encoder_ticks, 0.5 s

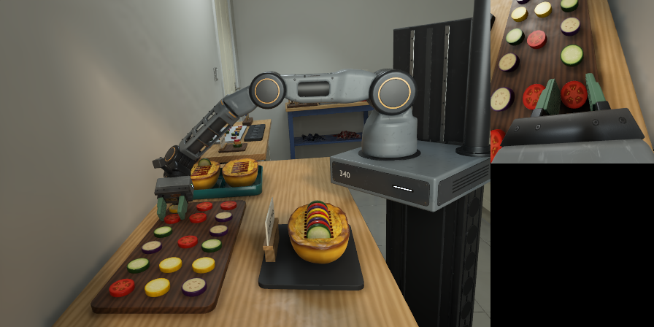R joints 43 78 51 60 74 54, 593 -282 887, 51 66 -55, 79 -61 -1, 44. Torso joints 578. Base. Camera 902 586 1253, -52 -81 -27, -82 56 -10
2537,2933,2633,2736,2885,2665,44,578,0,0,2048

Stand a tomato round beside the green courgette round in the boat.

2526,2786,2740,2563,2801,2761,41,578,0,0,2048
